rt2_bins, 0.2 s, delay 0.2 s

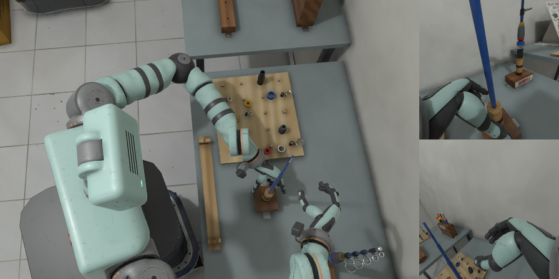R 516 -174 410, 4 87 -50, 100 -5 -1, 38, tips 13 14 104, 18 65 105, 3 65 106. L 489 -95 119, -21 -54 -82, -93 36 0, 58, tips 13 10 103, 12 -85 105, 5 -36 62. Base. Camera 225 -274 1305, 12 32 -94, 93 -37 0

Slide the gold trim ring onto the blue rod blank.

0 128 128 128 128 128 128 136 128 128 128 128 128 128 128 128 128 137 155 132 130 128 132 124 128 122 123 128 134 122 128 128 128 128 128 128
